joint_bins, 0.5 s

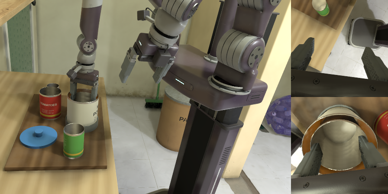R joints 4 39 24 112 3 4 121, 378 -211 138, 1 0 -100, 78 -63 1, 72. L joints 3 -1 13 131 36 40 57, 333 121 374, 8 -37 -93, -100 1 -9, 94. Torso joints 824. Base. Camera 667 662 632, -50 -75 -45, -86 48 15

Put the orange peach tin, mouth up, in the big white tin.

128 127 128 129 128 127 128 165 128 128 128 128 128 128 128 255 128 128 128 128
